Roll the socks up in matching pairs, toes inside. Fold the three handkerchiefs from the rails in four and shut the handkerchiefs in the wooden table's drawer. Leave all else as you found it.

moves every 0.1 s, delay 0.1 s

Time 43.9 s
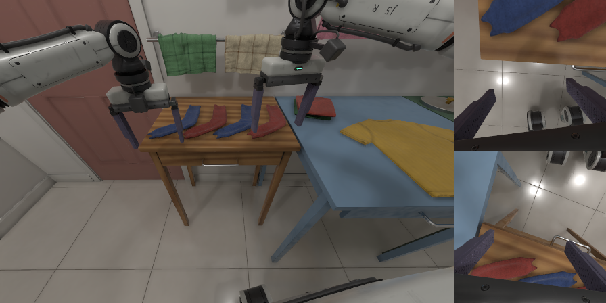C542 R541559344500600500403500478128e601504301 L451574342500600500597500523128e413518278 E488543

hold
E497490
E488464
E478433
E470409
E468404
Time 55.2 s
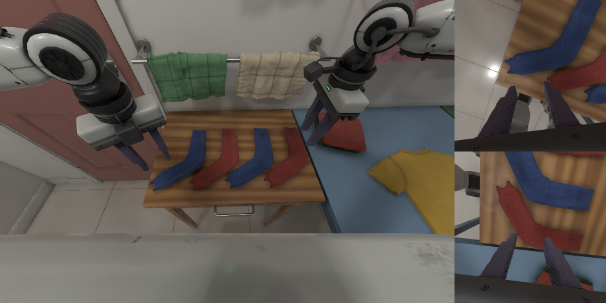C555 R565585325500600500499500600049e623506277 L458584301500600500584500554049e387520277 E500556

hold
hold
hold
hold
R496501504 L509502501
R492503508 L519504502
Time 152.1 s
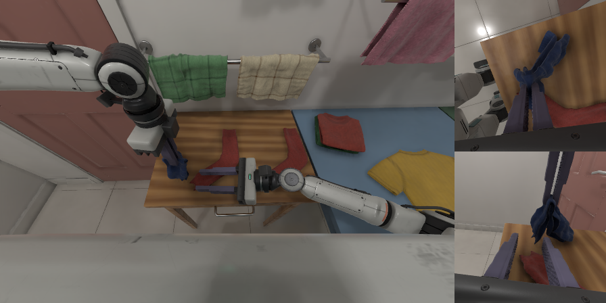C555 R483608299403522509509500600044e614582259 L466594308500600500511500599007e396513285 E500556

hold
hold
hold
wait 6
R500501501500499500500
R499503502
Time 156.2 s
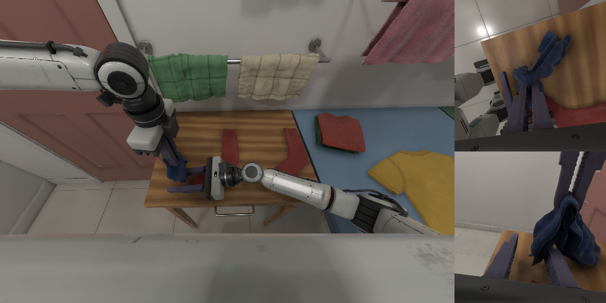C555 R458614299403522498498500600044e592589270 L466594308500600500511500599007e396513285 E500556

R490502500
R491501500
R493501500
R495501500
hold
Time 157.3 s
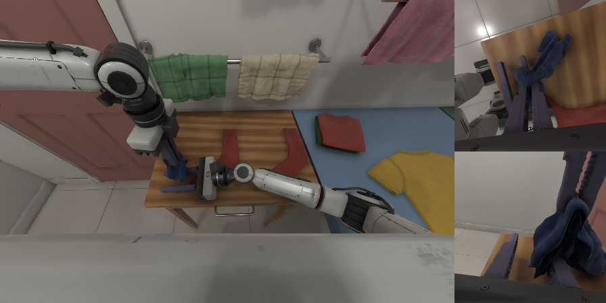C555 R452615300403522498498500600036e587590272 L466594308500600500511500599007e396513285 E500556

R500500504
R500500503500500500494
R500500502
R500499503500500500494
R500499503
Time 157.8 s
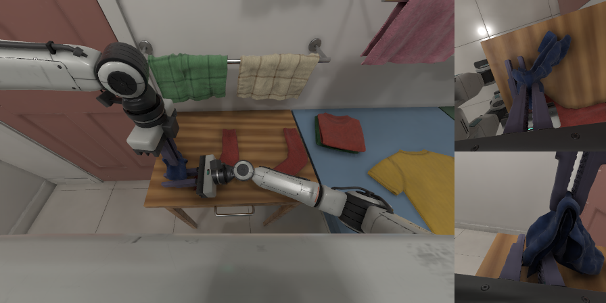C555 R452615301403522498498500600014e586590272 L466594308500600500511500599007e396513285 E500556

R500500503500500500495
R499500503
R499500503
hold
R500500501
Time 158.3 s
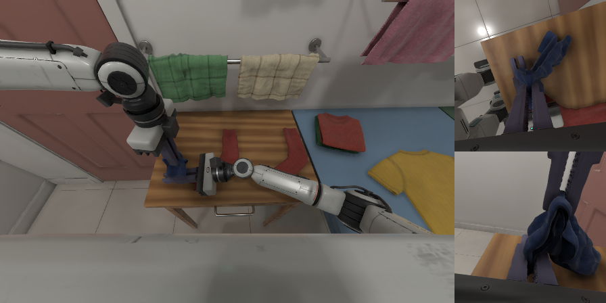C555 R452614303403522498498500600008e585590273 L466594308500600500511500599007e396513285 E500556

R500499500500500500492
hold
R500500500
hold
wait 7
R500499500 L500499502
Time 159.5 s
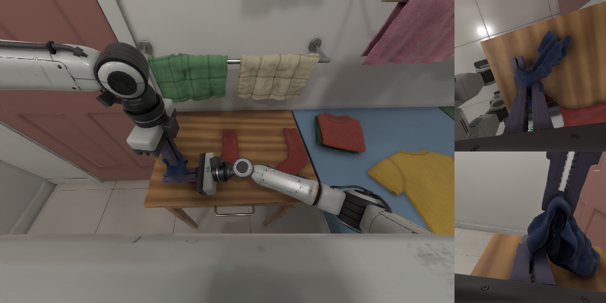C555 R452614303403522498498500600004e585590273 L466594308500600500511500599007e396513285 E500556

R500497500 L500498504500499500500
R501495500 L500497507
R501494500500501499500 L500497509500499500500
R500492501 L500497510500498500500
R500491500500500500500 L500498510
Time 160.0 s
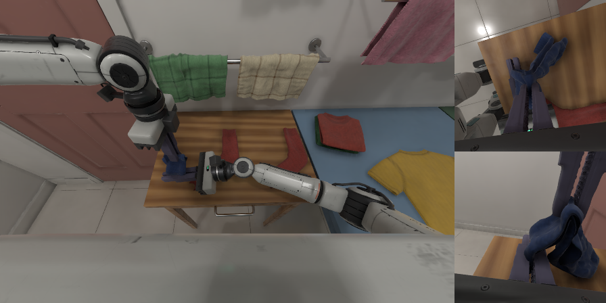C555 R452612303403523498498500600004e586588274 L466593311500600500509500600007e397513286 E500556

R500492500 L500499511501498500500
R500492500 L500500510
R500492500500501502500 L500501510
R500492500500501503500 L500504510
R500491499500501504500 L500506510
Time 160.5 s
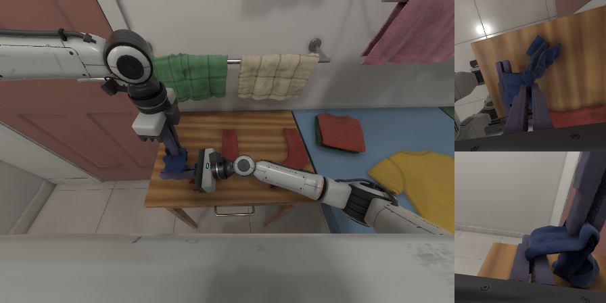C555 R452607303402521499499500600004e587586276 L466593317500600500507500600007e398513287 E500556

R500491499500502504500 L500507509e502500502
R500493499500502504500 L499506507
R500495499500502504500 L500504506500500500505
L500503505500499500503
L500501504501499500512
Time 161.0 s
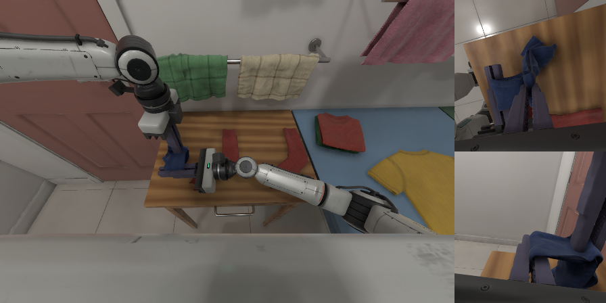C555 R452604304401515502502500600004e588589272 L466596320500600499507501600008e400514288 E500556

R499500498
hold
hold
hold
hold
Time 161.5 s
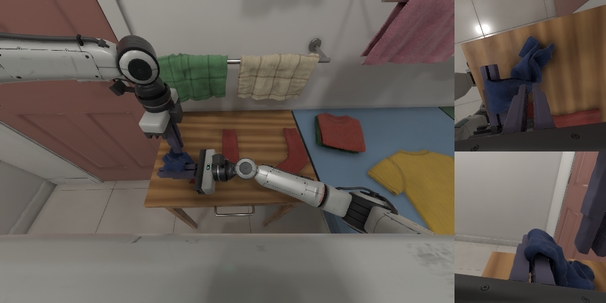C555 R452603303401514502502500600004e588590272 L466596321500600500506500600010e400515289 E500556

hold
hold
L500500500500500500510
hold
L500500500500500500507
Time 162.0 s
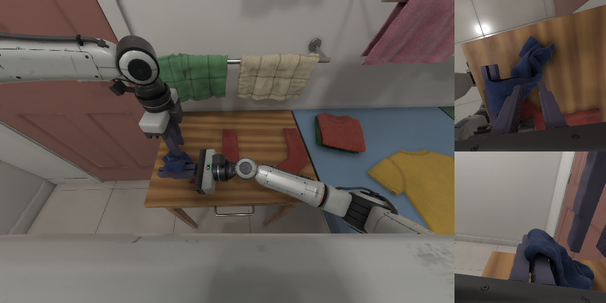C555 R452603303401514502502500600004e588590272 L466596321500600500506500600029e400515289 E500556

hold
L500500500500500500504
hold
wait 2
L500497501
L499493501
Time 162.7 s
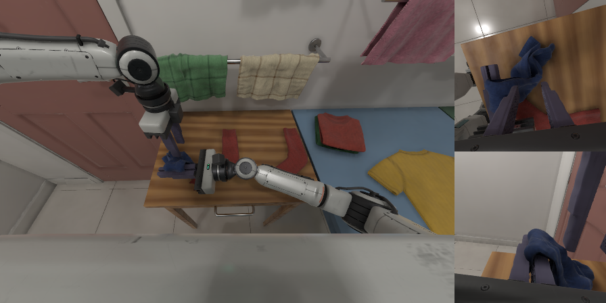C555 R452603303401514502502500600004e588590272 L466596321500600500506500600040e400515288 E500556

L499488501
R500499500 L498485501
R500498500 L496483501500501500500
R500498501500499500500 L494482502
R500498500 L493483501
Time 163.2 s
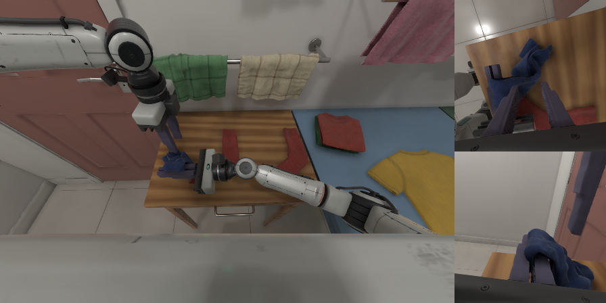C555 R452603303401514502502500600004e588589272 L465589322500600500507500600040e399512287 E500556

R500497500 L492486500499500499500
R501496500 L490489499500500496500
R501496500 L488491498500500492500
R500494500 L483492496500500490500
R500492501500500501500 L478493495500500490500
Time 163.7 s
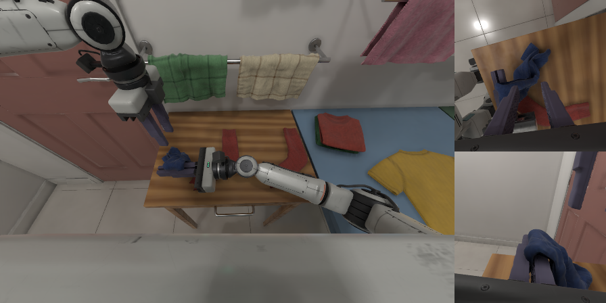C555 R452602303401514501501500600004e588588273 L461582322505600500507499600040e392512281 E500556

R501491501 L475493494500500490500
R501490500e504491508 L473494493500500489500
R501489500e505489511 L472495493500500489500
R501488501e504491509 L473496494500500490500
R501488501e503492508 L476497494500500491500
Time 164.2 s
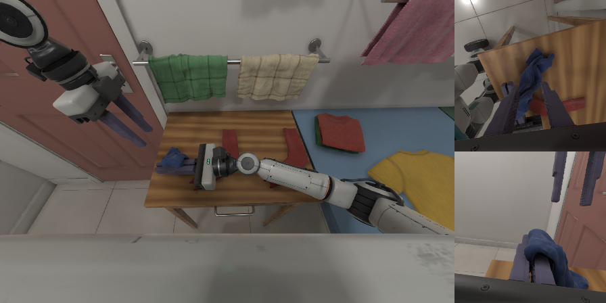C555 R453596304401514501501500600004e590585277 L446578318527596501507497600040e377518262 E500556

R501486500e503492507 L478498494500500492500
R501485501500501502500e503495504 L480499495
R501484501500501503500e503498501 L482500496499500499500
R501483501501501504500e502498501 L483501496
R500481501501502504500e503496503 L483503495500500500500
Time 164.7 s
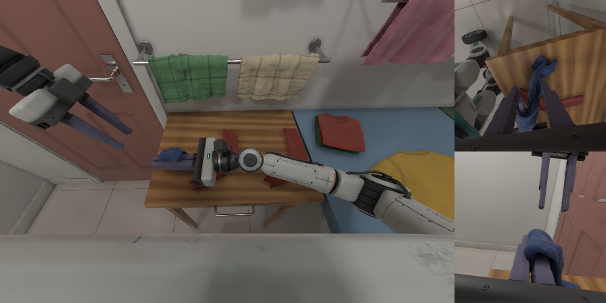C555 R453589304401512502502500600004e592582279 L435577315538593501506496600040e372523250 E500556

R500479501500502504500 L483504495
R501478501500501503500 L484504495
R502476501500501504500 L486505495
R501476501500501504500 L487506496
R501477501500501503500 L489506496
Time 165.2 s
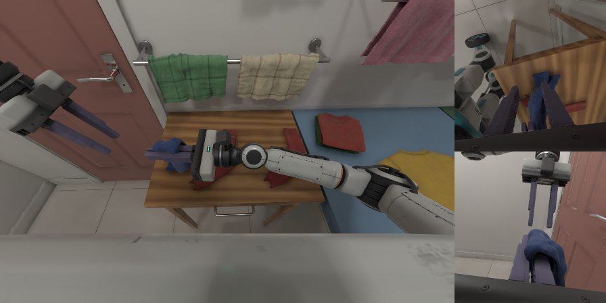C555 R454577305400505505505500600004e594578282 L426579312538592501506496600040e370525243 E500556

R501481501500501502500 L491506496
R501485501500501502500 L494505497
R500490500500501502500 L496503499
R500495500 L498502500
hold
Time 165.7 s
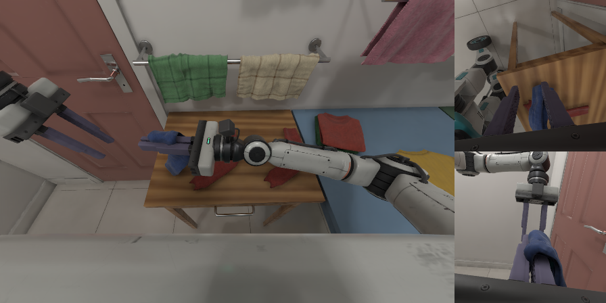C555 R454567305400500506506500600004e595572286 L421582310538593501506496600040e369526240 E500556

R500500500
hold
hold
hold
hold
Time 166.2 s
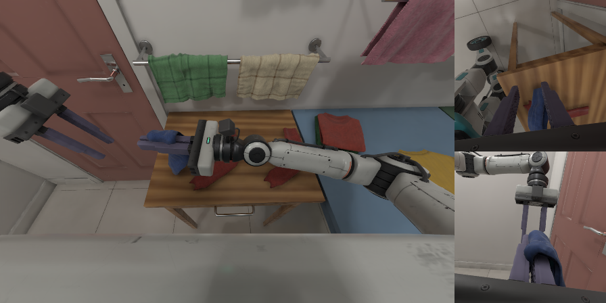C555 R454567305400500507507500600004e595572286 L421582310538593501506496600040e369526240 E500556

hold
hold
hold
hold
hold
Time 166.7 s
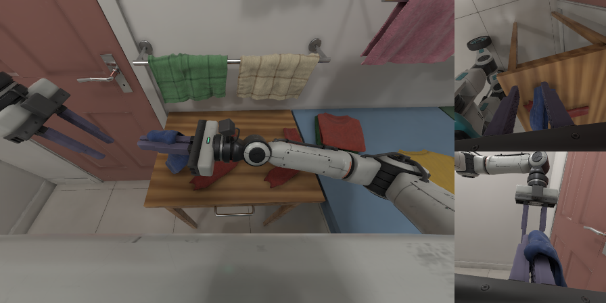C555 R454567305400500507507500600004e595572286 L421582310538593501506496600040e369526240 E500556

hold
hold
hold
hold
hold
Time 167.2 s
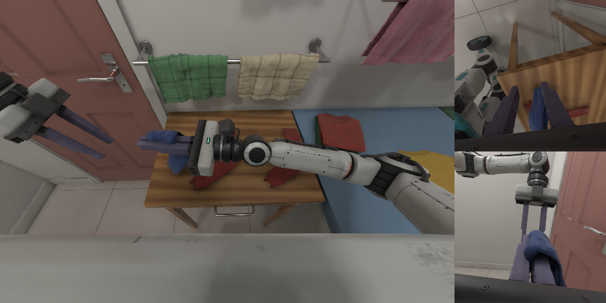C555 R454567305400500507507500600004e595572286 L421582310538593501506496600040e369526240 E500556

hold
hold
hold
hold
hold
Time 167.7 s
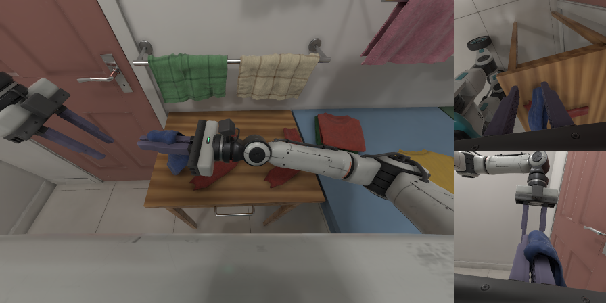C555 R454567305400500507507500600004e595572286 L421582310538593501506496600040e369526240 E500556

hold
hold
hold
R500501500507500498500e500500500
R500502500513499496500e499501499
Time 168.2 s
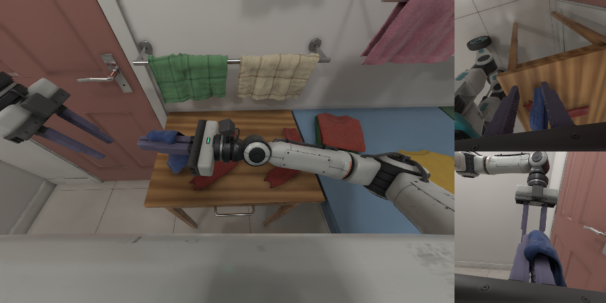C555 R454567305400500507507500600004e595572286 L421582310538593501506496600040e369526240 E500556

R500502501515499495500
R500503501516499495500
R500503500516499495500
R501502500516499495500
R501501501516498495500
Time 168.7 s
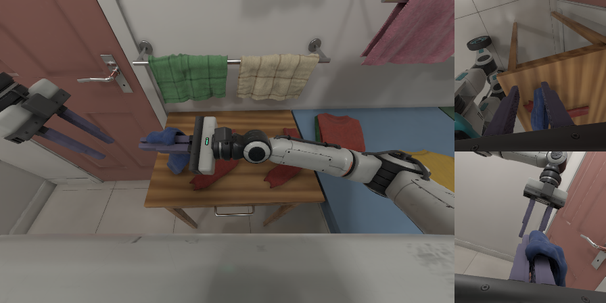C555 R454569305400506506504472596004e595571287 L421582310538593501506496600040e369526240 E500556

R500502500516498495500
R499503500516498495500
R500502500515498495500
R500502500515497495500
R500503500516497496500
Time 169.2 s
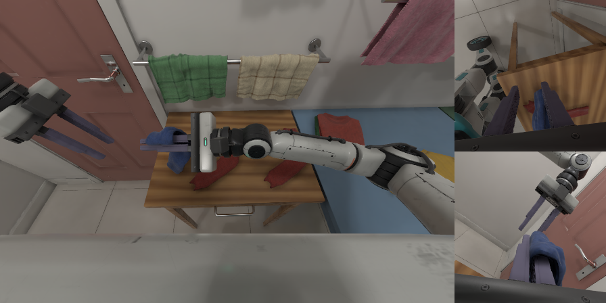C555 R454570305401514505497445583004e595567290 L421582310538593501506496600040e369526240 E500556

R500503500516497496500
R500502500515497495500e500485508
R500502500515496495500
R500502499516496495500
R500503500515496495500
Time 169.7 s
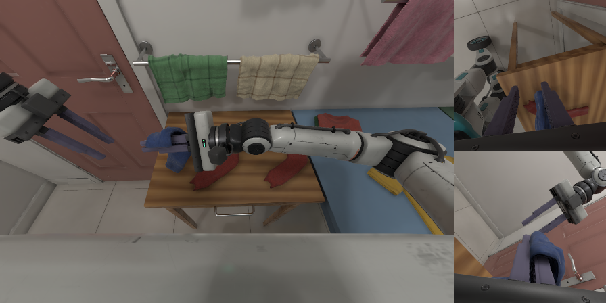C555 R454571305402520504488425566004e595560294 L421582310538593501506496600040e369526240 E500556

R500502500515496496500
R500502500515495496500
R500502499514495496500
R500502500509497497500
hold
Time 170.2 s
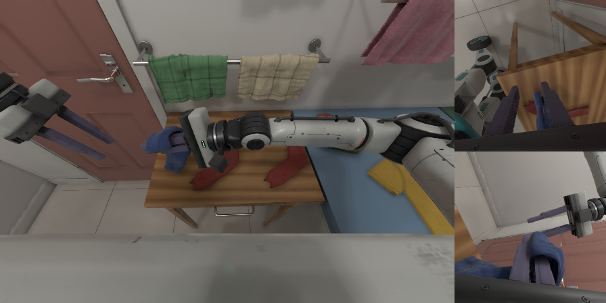C555 R454572305404527503476411538004e594552297 L421583310538593501506496600040e369526240 E500556

R500500500
hold
hold
hold
hold
R500500500513496499500
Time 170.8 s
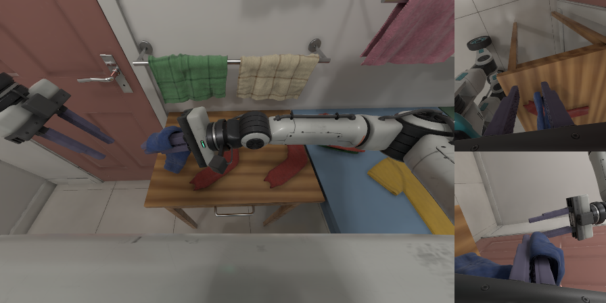C555 R454573305404528503475410535004e594551298 L421583310538593501506496600040e369526240 E500556

R500500500526493499500
R500500500531492499500
R500500500530491499500
R500499500530491498500
R500500500530491498500
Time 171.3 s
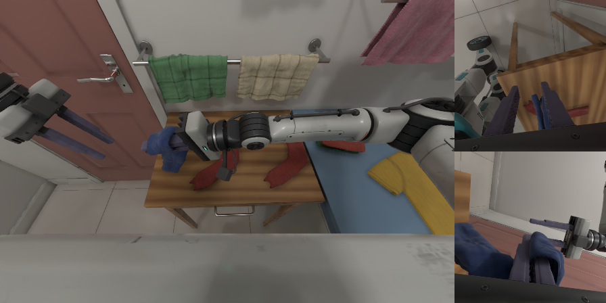C555 R454573305404528503472405486004e594546299 L421583310538593501506496600040e369526240 E500556

R500500500530491499500
R500500501530491499500
R500500500530492498500
R500500500530492498500
R500500500530491499500
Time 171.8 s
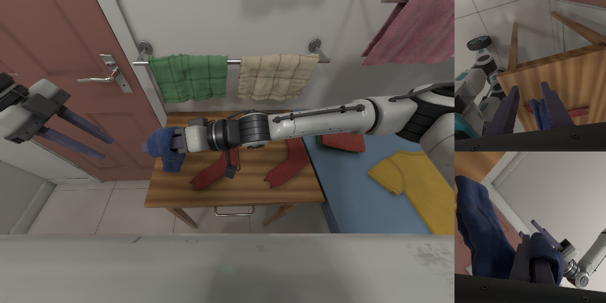C555 R454573305404528503477430433004e593540301 L421583310538593501506496600040e369526240 E500556

R500500500530491499500
R500500500530491499500
R500500500530491498500
R500500500530492498500
R500500500528492499500
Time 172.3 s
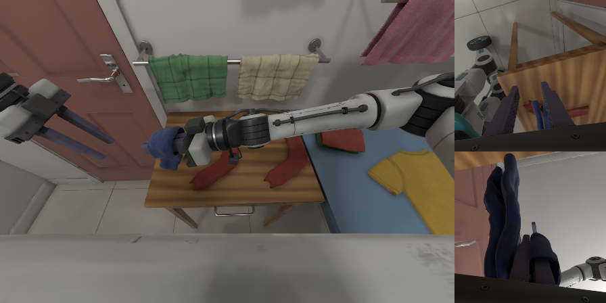C555 R454572305404528503491479403004e592536302 L421583310538593501506496600040e369526240 E500556

R500500499517495500500
R500500500
R500500500501500500500
hold
hold
hold
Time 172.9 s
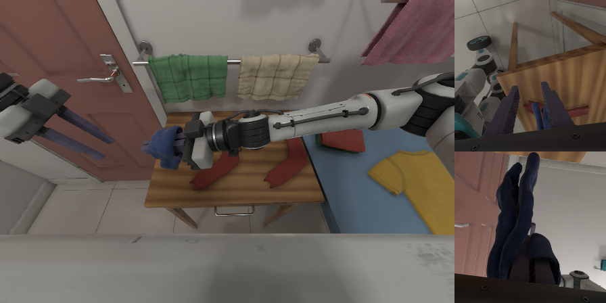C555 R454573305404528503497500400004e592536302 L421583310538593501506496600040e369526240 E500556

hold
hold
hold
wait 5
R500500500507498501500
R500500500514496502500
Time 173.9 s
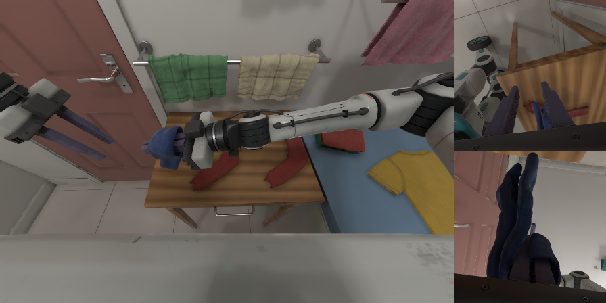C555 R454573305404527503497501400004e592536302 L421583310538593501506496600040e369526240 E500556

R500500500517496503500
R500499501517497503500
R500500500517497503500
R500500500517497503500
R500500500517497503500
